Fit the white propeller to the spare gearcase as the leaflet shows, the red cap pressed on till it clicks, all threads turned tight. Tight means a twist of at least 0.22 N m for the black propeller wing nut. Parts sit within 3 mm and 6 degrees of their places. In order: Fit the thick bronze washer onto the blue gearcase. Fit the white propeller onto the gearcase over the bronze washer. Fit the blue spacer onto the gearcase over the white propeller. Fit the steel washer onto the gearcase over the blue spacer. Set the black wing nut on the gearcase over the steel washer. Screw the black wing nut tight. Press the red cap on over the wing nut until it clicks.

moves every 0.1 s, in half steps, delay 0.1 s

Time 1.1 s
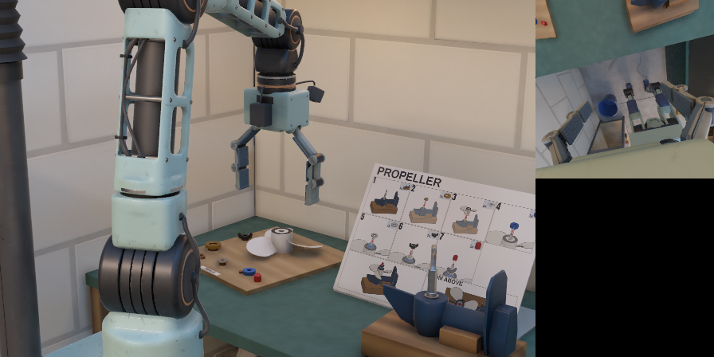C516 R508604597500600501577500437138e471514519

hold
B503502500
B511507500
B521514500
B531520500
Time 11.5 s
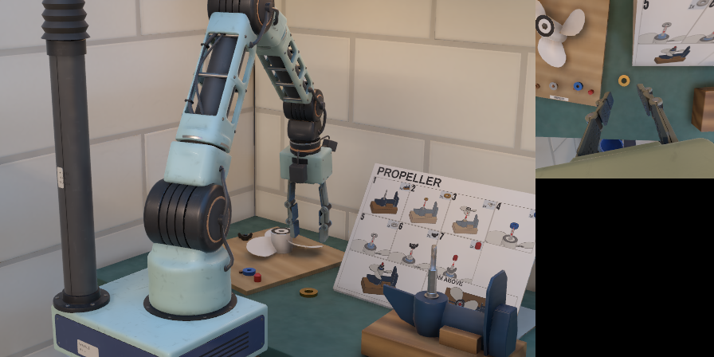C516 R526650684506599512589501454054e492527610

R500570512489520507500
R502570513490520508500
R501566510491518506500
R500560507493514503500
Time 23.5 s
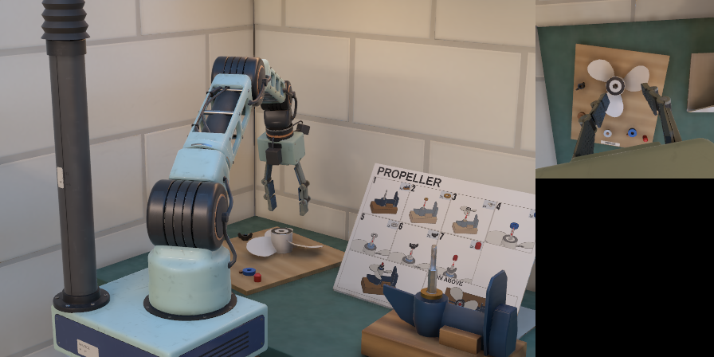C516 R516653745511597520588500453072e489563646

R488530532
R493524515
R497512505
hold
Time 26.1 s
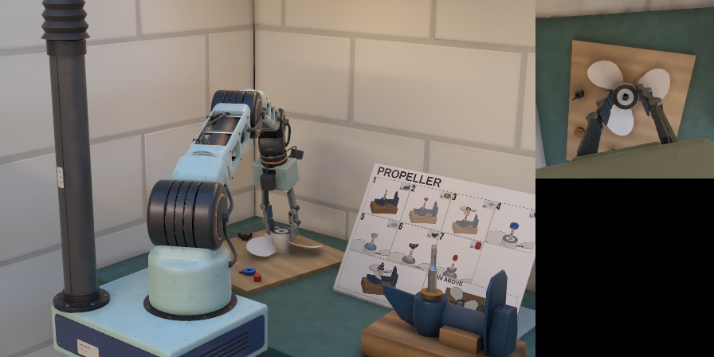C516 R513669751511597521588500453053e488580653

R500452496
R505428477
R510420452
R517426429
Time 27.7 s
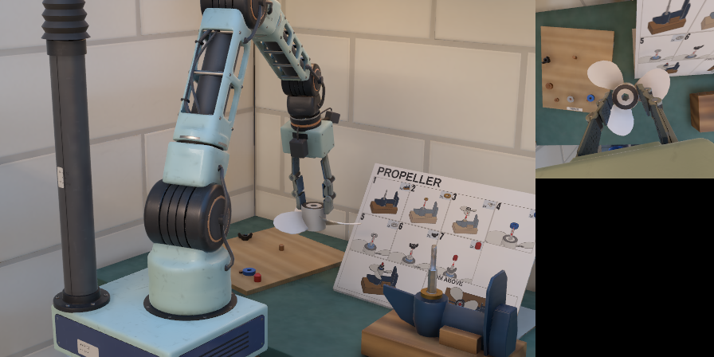C516 R530634689512597521586500449053e489523605

R542466411
R544466412
R546466413500504500500
R550466413
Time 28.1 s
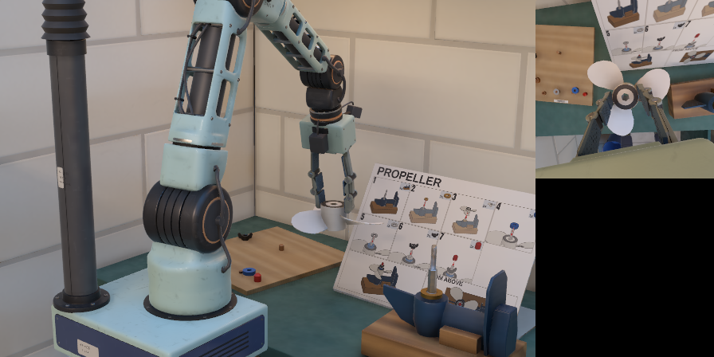C516 R540627669512597520585500448053e487517590

R551468416497502501500
R553468417497502501500
R553468420
R557466418500504500500
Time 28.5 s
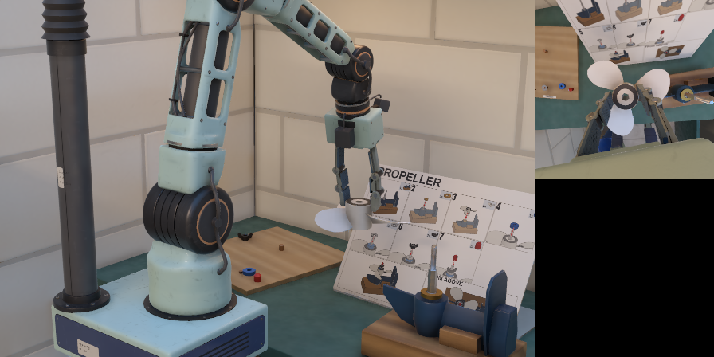C516 R551620650513597520584500446053e485515581

R559466421
R559468421498502499500
R561470422498502499500
R561474422
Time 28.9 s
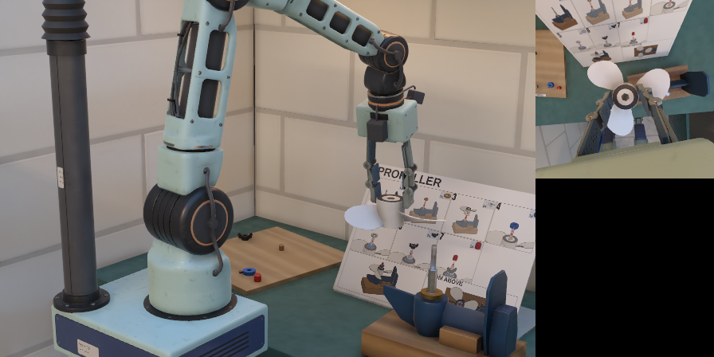C516 R564613632513597519583500444053e484514576

R559482426
R550498437498502499500
R537512455
R520520475
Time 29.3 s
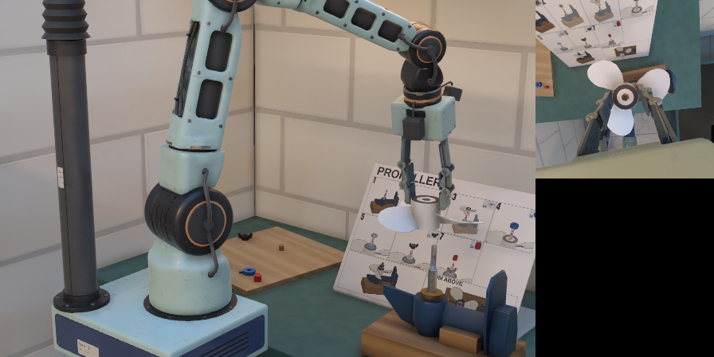C516 R576610616513597519583500444053e488515575

R505520491
R498512499
hold
hold
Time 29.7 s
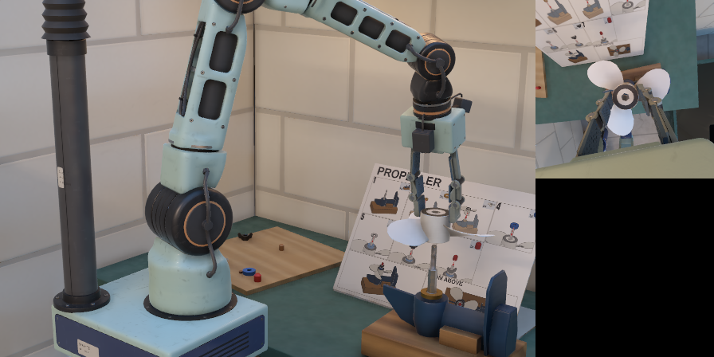C516 R579614613514597518582499443053e490515576

hold
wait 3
R500504500
R498514499
R498526499
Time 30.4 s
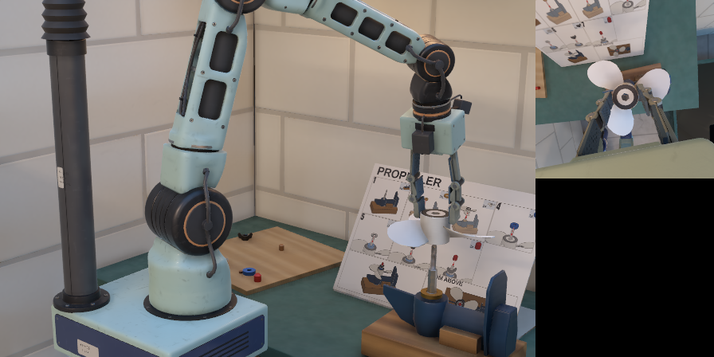C516 R579615613514597518582499443053e491515576

R500532500
R500534500
R500534500
R498532499
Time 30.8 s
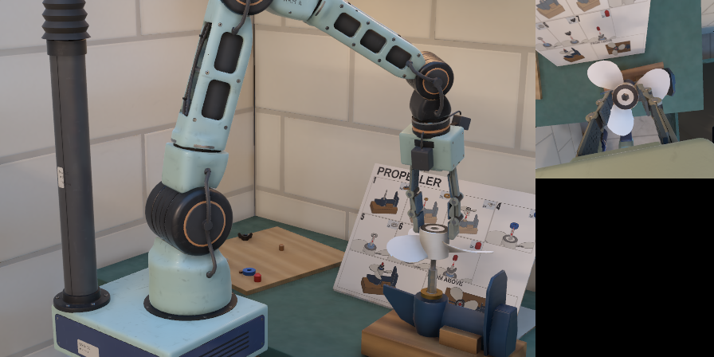C516 R579622613513597518582499443053e493516578

R498526499
R500514500
R500510500
R500508500
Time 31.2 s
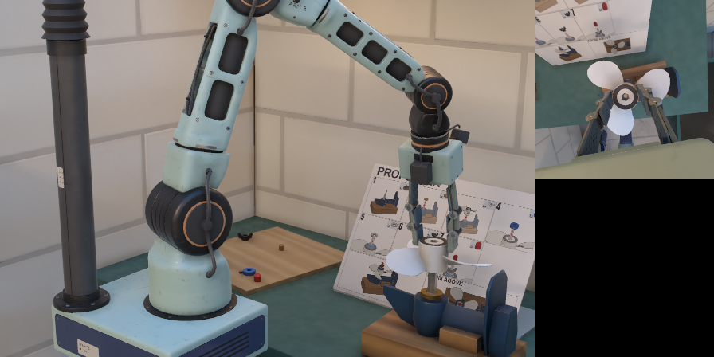C516 R579628613513597518582499443053e495517579

R498506499
R498502499
R498498499502500501500
hold
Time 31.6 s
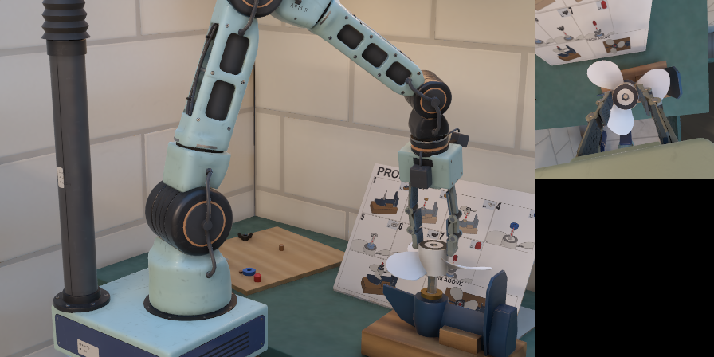C516 R579629613514597519582499443053e496517579

R498498499500500500500
hold
hold
R500508500
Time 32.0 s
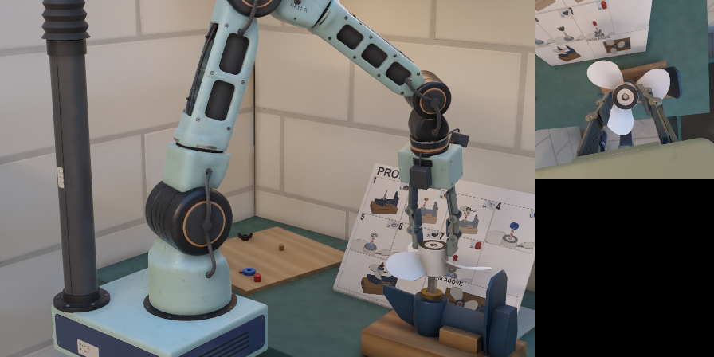C516 R579629613514597519582499443053e496517579

R500520500
R500528500
R498528499
R498526499
